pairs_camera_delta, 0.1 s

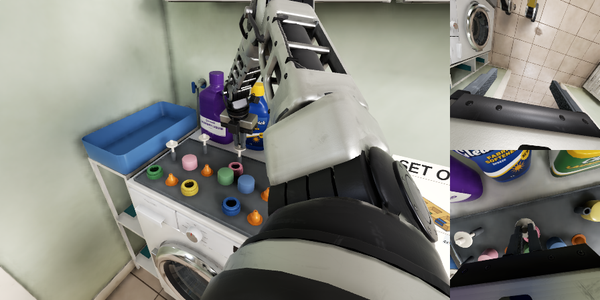R 52 -24 760, 9 71 69, 87 28 -41, 13. L -365 86 -14, 0 82 57, -45 50 -74, 110. Base. Head -63 34. Camera 514, 0 -82 -57

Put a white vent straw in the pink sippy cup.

R: position x=-1 y=-27 z=-19 rotation rx=+0.0 ry=-0.1 rz=+0.2 grip=-4 | L: position x=+0 y=+0 z=-1
